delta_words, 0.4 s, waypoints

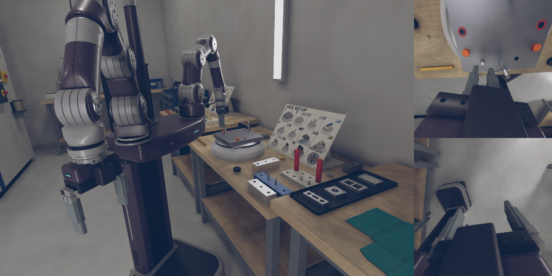R -238 282 418, 0 100 0, -50 0 -86, 94. L 69 360 1395, 1 100 0, 12 0 -99, 22. Base. Camera 537, -2 30 95, 100 6 0

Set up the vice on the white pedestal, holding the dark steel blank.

R near 1 tipaway 0 L right 31 up 60 near 46 cw 7 open 4 B500500500
